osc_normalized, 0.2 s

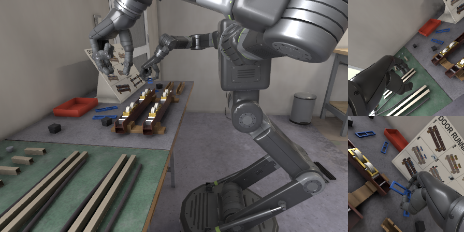R 436 -194 933, 0 0 -100, 96 27 0, 10, tips 17 29 107, 18 64 108, 6 45 64, -10 42 57, -21 41 52. L 349 400 1105, 0 -1 -100, -98 18 0, 33, tips 15 -23 124, 24 -71 125, 6 -71 125, -10 -40 66, -22 -39 60. Base. Camera 125 901 1196, 15 -91 -38, -99 -15 -3

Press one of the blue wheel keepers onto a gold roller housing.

[-0.029, 0.281, 0.049, 0.000, 0.000, -0.131, 1.00, 0.000, 0.000, 0.000, 0.000, 0.000, 0.000, 0.000, 0.000, 0.000, 0.000, 0.000, 0.000, 0.000, 0.000, 0.000, 0.003, 0.002, -0.002, 0.000, 0.000, 0.000, 0.30, 0.000, 0.000, 0.000, 0.000, 0.000, 0.000, 0.000, 0.000, 0.000, 0.000, 0.000, 0.000, 0.000, 0.000, 0.000, 0.000, 0.000, 0.000]
